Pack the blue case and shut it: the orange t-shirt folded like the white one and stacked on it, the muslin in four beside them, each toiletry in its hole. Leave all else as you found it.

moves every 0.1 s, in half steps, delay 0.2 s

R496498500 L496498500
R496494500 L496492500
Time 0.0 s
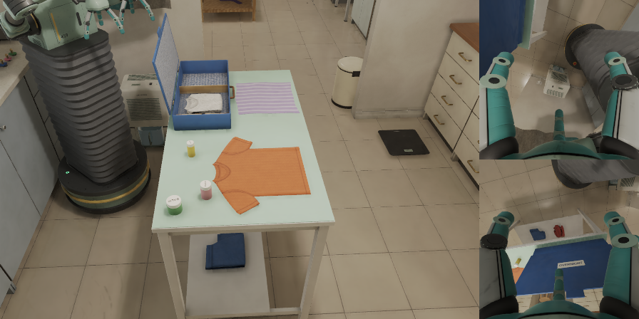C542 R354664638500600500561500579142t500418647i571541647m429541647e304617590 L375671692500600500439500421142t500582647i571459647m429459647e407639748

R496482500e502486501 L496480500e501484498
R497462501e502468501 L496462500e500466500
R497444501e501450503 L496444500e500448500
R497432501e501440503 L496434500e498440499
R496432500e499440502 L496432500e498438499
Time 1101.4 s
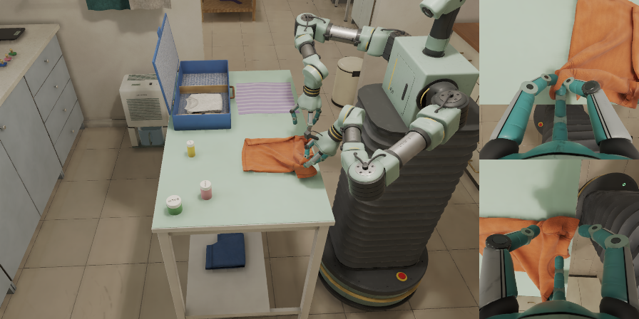C542 R564734565496600500589504455069t500457647i537521647m464521647e567660634 L560734507450587506448464577000t500508647i508495648m494500648e586684434

hold
R502506504
R503516507499500497500
R505526510
R505532510
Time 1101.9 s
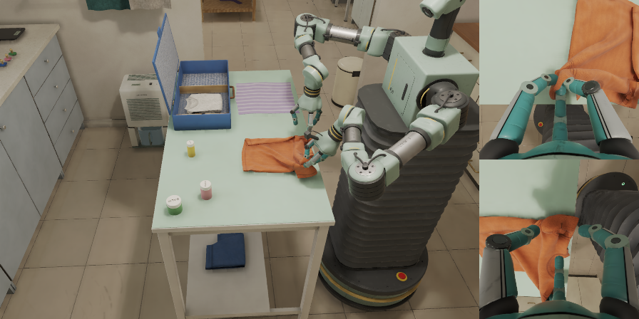C542 R565734564496600500589504455069t500457647i537521647m464521647e566660633 L560734507450587506448464577000t500508647i508495648m494500648e586684434

R505536510e504538509
R504538509501500498500e503542507
R505538508
R502536504
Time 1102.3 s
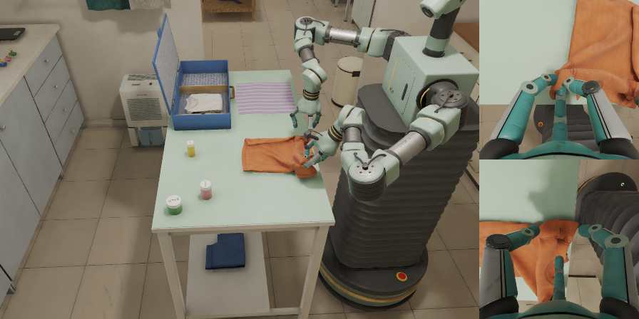C542 R565739566497600500589502455069t500457647i537521647m464521647e567664634 L560734507450587506448464577000t500508647i508495648m494500648e586684434

R503534502
R503532499
R503528499
R502522501
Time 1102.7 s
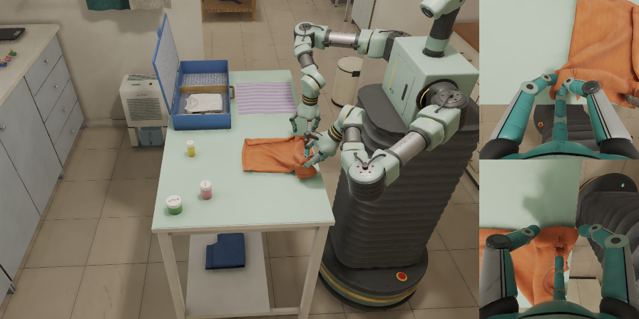C542 R565745567498600500589502455069t500457647i537521647m464521647e567670635 L560734507450587506448464577000t500508647i508495648m494500648e586684434

R502514501
hold
hold
hold
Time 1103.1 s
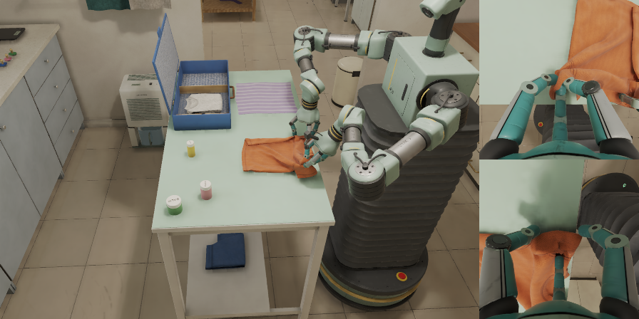C542 R565750567498600500589501455069t500457647i537521647m464521647e567673634 L560734507450587506448464577000t500508647i508495648m494500648e586684434

hold
Rt500505500i496497500m505497500
R503498499
R504498498t500505500i496497500
R502498497t500505500i495498500m505497500
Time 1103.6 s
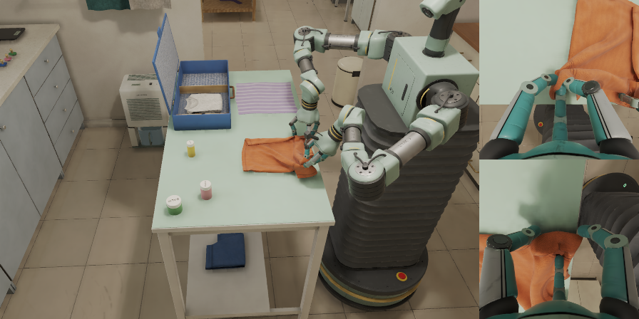C542 R565750567498600500589502455064t500460647i535520647m466520647e567674634 L560734507450587506448464577000t500508647i508495648m494500648e586684434

R502496497t500505500i495498500m505497500
R502496497t500505500i495498500m505497500
R502496497t500505500i496497500m505497500
Rt500505500i496497500m505497500
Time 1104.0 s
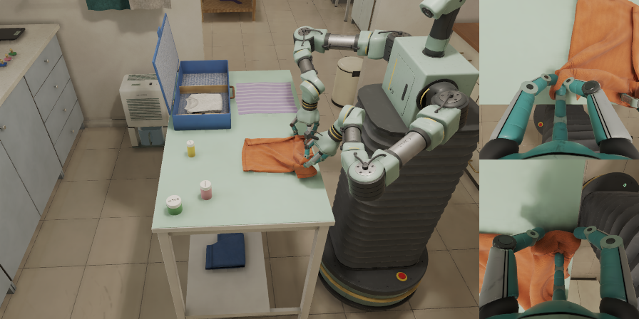C542 R565750566498600500589502455051t500466647i530517647m472517647e567674634 L560734507450587506448464577000t500508647i508495648m494500648e586684434

R502498497t500505500i496497500m505497500
Rt500505500i495497500m505497500
R502498497t500505500i495497500m505497500
Rt500505500i495497500m505497500
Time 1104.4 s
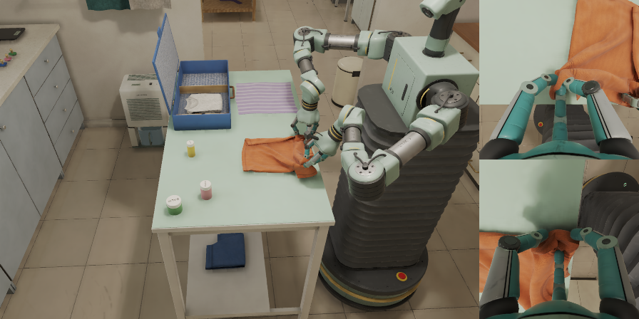C542 R565750566498600500589502455039t500473647i525514647m477513647e567673633 L560734507450587506448464577000t500508647i508495648m494500648e586684434

Rt500505500i495497500m505497500
Rt500505500i495497500m505497500
Rt500505500i495497500m505497500
Rt500505500i495497500m505497500
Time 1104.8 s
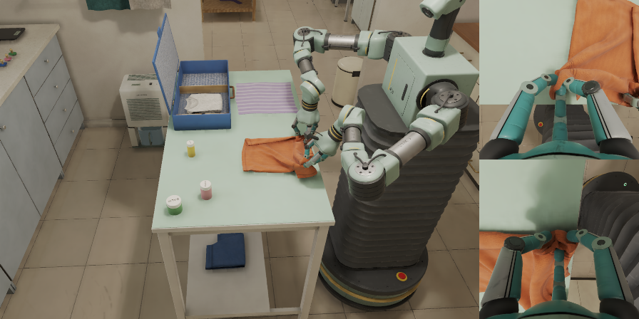C542 R565750565498600500589502455026t500479647i519511647m483510647e567673633 L560734507450587506448464577000t500508647i508495648m494500648e586684434

Rt500505500i495497500m506496500
Rt500506499i495497499m506496499
R503498499t500506499i494497499m506496499
Rt500505500i495497500m506496499
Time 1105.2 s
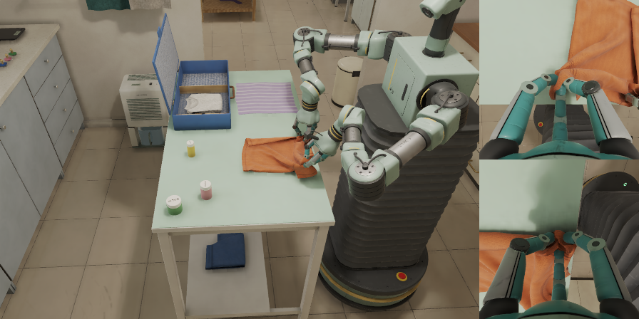C542 R565750565498600500589502455014t500484647i514508647m489507648e567673633 L560734507450587506448464577000t500508647i508495648m494500648e586684434

Rt500505500i495497500m506497499
Rt500506500i494497499m507496499
Rt500507499i492496498m504498498
Rt500506497i493496496m508496496
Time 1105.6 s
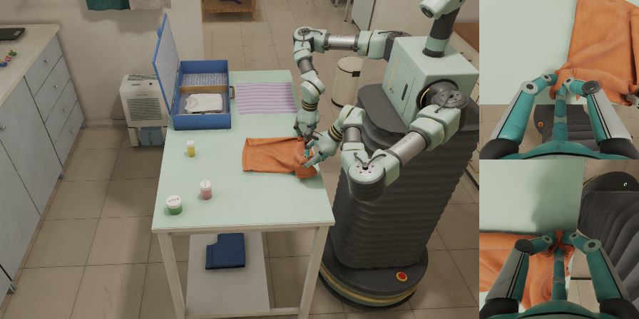C542 R565750565498600500589502455008t500488648i511506648m491505649e567673633 L560734507450587506448464577000t500508647i508495648m494500648e586684434

Rt500510495i487493493m513492493
Rt500512494i485491491m516490491
Rm516491491
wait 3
R502490501
R502482504
R502474504
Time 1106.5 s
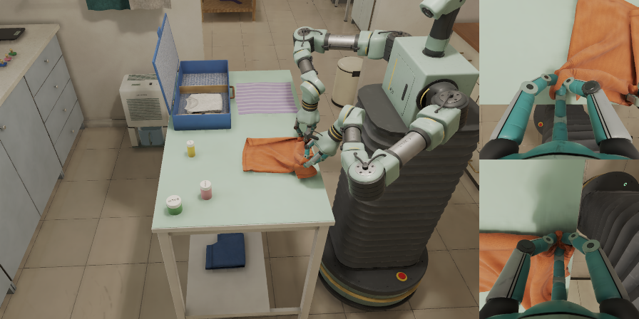C542 R566750565498600500589502455006t500489648i511506648m492505649e567673633 L560734507450587506448464577000t500508647i508495648m494500648e586684434

R501472506
R501472506
R501474506
R502480504
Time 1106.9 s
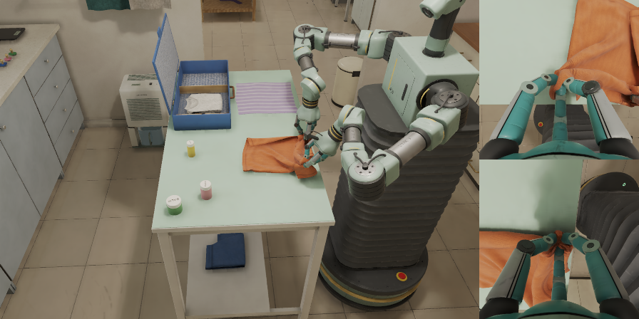C542 R566746566498600500589502455005t500489648i511506648m492505649e567671633 L560734507450587506448464577000t500508647i508495648m494500648e586684434

hold
hold
hold
hold
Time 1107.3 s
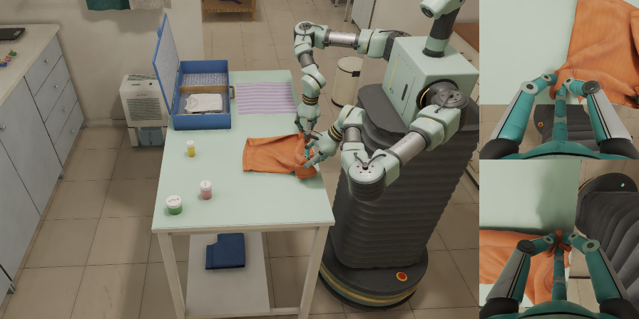C542 R566744566498600500589502455005t500489648i511506648m492505649e567668634 L560734507450587506448464577000t500508647i508495648m494500648e586684434

R496490502500500504500t500515492i481489488m519489487 L502496501t500483490i476514483m523510484
R492484505499498506500t500516492i480489488m520488487 L502494501t500484491i477513485m522509486
R487478506498498511500 L502492501m521508486
R486474508498496511500m521488487 L500490500499500497500t500485492i478513486
R484472507499496513500 L499488502i478512486m520508487
R483470508499496513500 L497486501
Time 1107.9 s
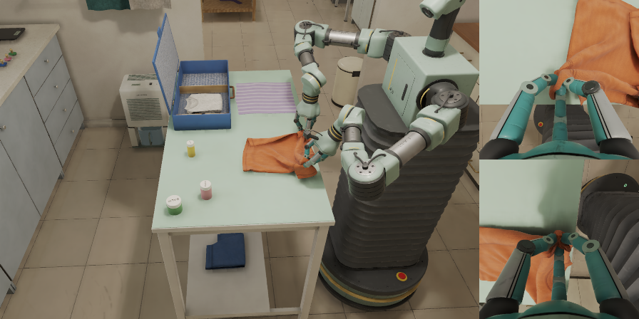C542 R564742567495600500589504455005t500489648i510505648m492504649e567667635 L559733507450587506448464577000t500508647i508495648m493500648e586683434

R481468507499496513500t500516491 L496484502i479512486
R480464509498496515500 L494482501
R478462510499496516500 L493480500e499494502
R476460509498496518500 L491480499499500497500t500486492
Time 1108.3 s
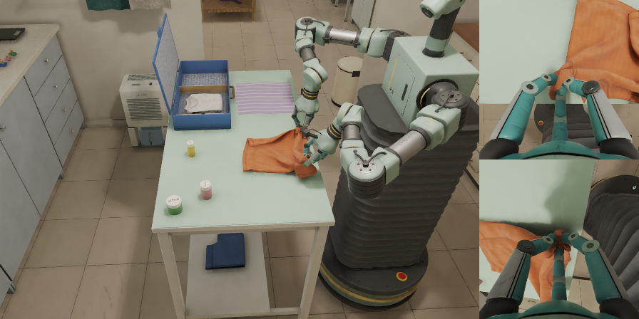C542 R561738568488599499590510457005t500489648i510505648m492504649e568664637 L559732507451587506447465577000t500508647i508495649m493500648e585681434

R474458507498494518500 L489478498
R474458507498494518500 L487474499i479512487
R472456506498494518500 L487472499m519507488
R471452505498496518500 L486470500
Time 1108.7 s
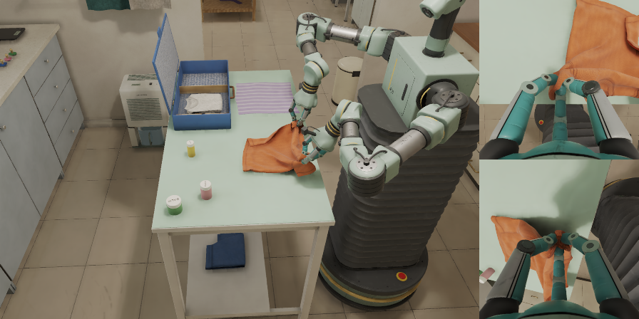C542 R556732569479598497590518460005t500489648i510505648m492504649e569661639 L557729507452588506447466578000t500508647i508495649m493500648e585679434

R467450503498498515500 L484466499
R466448502500498512500 L479462499501500503500
R463446503499500509500 L476456497501500506500
R463444503499500509500 L472452496500500507500
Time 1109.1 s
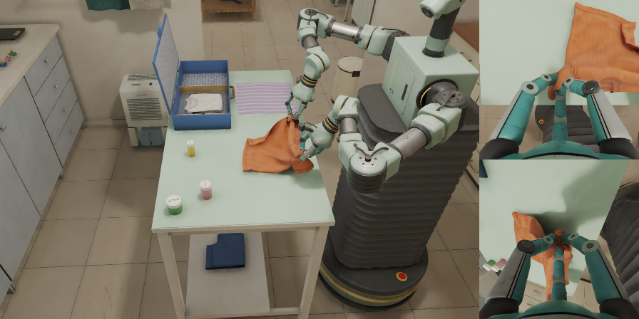C542 R551725570470595496589526462005t500489648i510505648m492504649e571657642 L554725507452588506447466578000t500508647i508495649m493500648e584676434

R461440502 L465444495500500507500
R461438502500500507500 L461440495500500507500
R458436502499500509500 L458436492500500507500
R460438501 L457434494502500508500
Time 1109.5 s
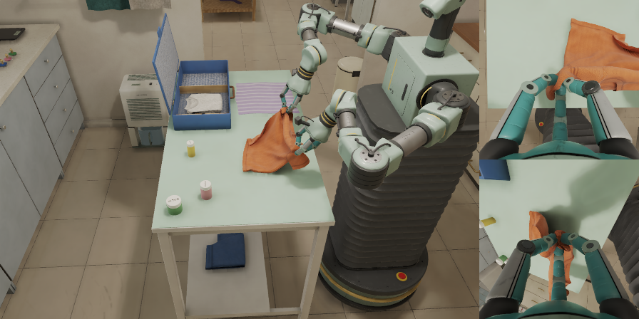C542 R545716570466594495587530462005t500489648i510505648m492504649e572652642 L549717507450586506448464577000t500508647i508495649m493500648e584671434

R460436501497500508500 L455432493502500508500
R458438500497500508500 L452430494502500508500
R458438500499500509500 L450432493500500507500
R458440500499500509500 L450434493500500507500
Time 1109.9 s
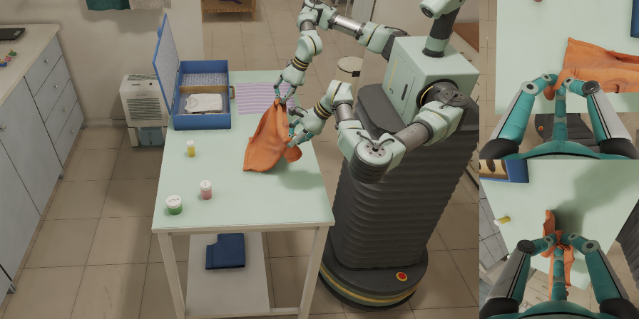C542 R537706571462592495586533462005t500489648i510505648m492504649e573647643 L542707506446584507449462577000t500508647i508495649m493500648e584665433

R456440499 L452436494500500507500e493484512
R455444500500500507500 L454440495500500507500
R456446499499500509500 L455444496502500508500
R456448499499500509500 L457448497502500508500
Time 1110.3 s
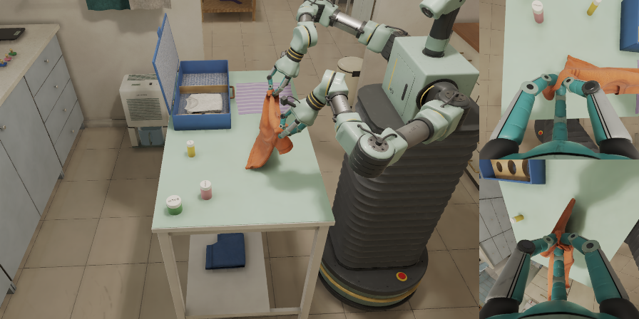C542 R530697571458591494585537461005t500489648i510505648m492504649e573643642 L533697504443582507451460577000t500508647i508495649m493500648e584661434

R458450500499500509500 L459450498501500510500
R458452500499500509500 L460450496
R461452499497500508500 L460452496499500509500
R461454499497500508500 L460454496502500508500
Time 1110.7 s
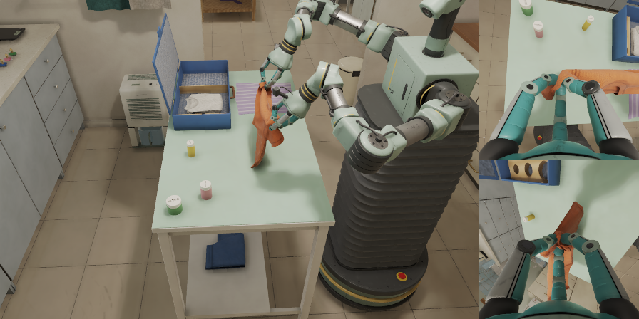C542 R522688570454589494583540461005t500489648i510505648m492504649e573640640 L526688504440580507452457577000t500508647i508495649m493500648e583659435

R461456499497500508500 L460458496502500508500
R461458499499500509500 L462458497502500508500
R463460498499500509500 L463460496500500507500
R465462499500500507500 L464462497500500507500
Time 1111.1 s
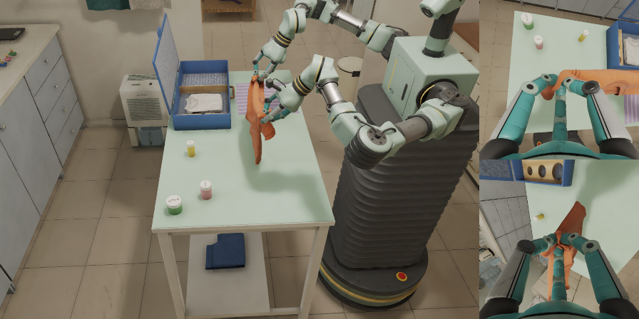C542 R515681570451587493581543461005t500489648i510505648m492504649e573638638 L519681503437577508454455577000t500508647i508495649m493500648e582657437

R468464499499500506500 L467464496500500507500
R468466499499500506500 L468466499500500507500
R471470498499500506500 L471468498500500507500
R471472498500500507500 L471472498
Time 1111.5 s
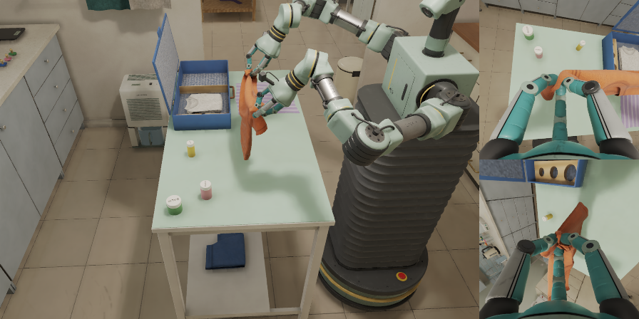C542 R509675570448585493580546461005t500489648i510505648m492504649e572637636 L512675503434575508456453576000t500508647i508495649m493500648e581655439

R472474499 L473472497501500506500
R475474499500500504500 L475474499501500506500
R477476500500500504500 L478476498501500506500
R479478499499500506500 L479480499
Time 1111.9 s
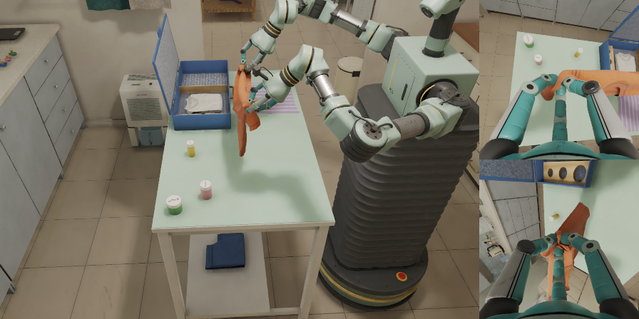C542 R503671570445583492578548461005t500489648i510505648m492504649e571636633 L507671502432573508457451576000t500508647i508495649m493500648e579655441

L487484499
hold
L500494500499500502500
hold
